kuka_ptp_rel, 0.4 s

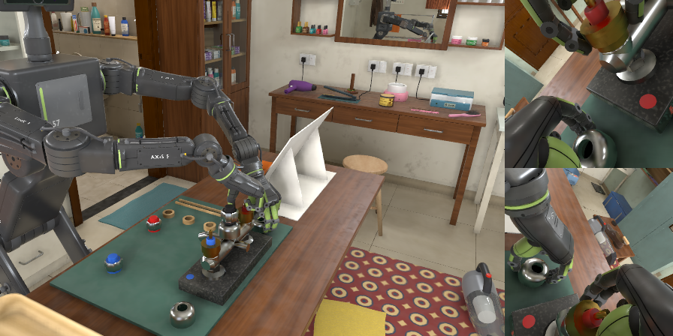R joints 79 1 -81 46 76 -51 0, 646 72 118, 0 1 -100, 72 69 1, 39, tips 15 16 125, 24 71 126, 6 70 126, -10 40 66, -21 39 59. L joints 82 34 -107 69 78 -32 21, 633 186 27, -1 -1 -100, -92 40 1, 51, tips 15 -14 124, 24 -79 126, 6 -79 126, -10 -40 66, -22 -39 60. Torso joints 446. Base. Camera 1076 -746 652, -42 82 -40, 88 46 3

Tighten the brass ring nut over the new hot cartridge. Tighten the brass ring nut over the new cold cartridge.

R: PTP_REL {A1 0.00, A2 -0.14, A3 0.01, A4 -0.22, A5 0.04, A6 0.00, A7 -0.11}
R: GRIP(21.2)
R: SET_thumb({thumb_x 2.1, thumb_y 24.1, thumb_z -9.1})
R: SET_index({index_x -1.5, index_y -14.5, index_z -3.8})
R: SET_middle({middle_x 0.1, middle_y -13.6, middle_z -4.9})
R: SET_ring({ring_x 0.0, ring_y 0.1, ring_z -3.5})
R: SET_little({little_x 0.8, little_y 0.0, little_z -2.3})
L: PTP_REL {A1 -0.05, A2 -0.01, A3 0.03, A4 -0.12, A5 0.15, A6 0.03, A7 -0.19}
L: GRIP(31.0)
L: SET_thumb({thumb_x 2.9, thumb_y -32.3, thumb_z -8.7})
L: SET_index({index_x -1.6, index_y 17.6, index_z -3.3})
L: SET_middle({middle_x -1.1, middle_y 15.8, middle_z -4.7})
L: SET_ring({ring_x 0.0, ring_y 0.0, ring_z -2.9})
L: SET_little({little_x 0.8, little_y -0.1, little_z -3.0})
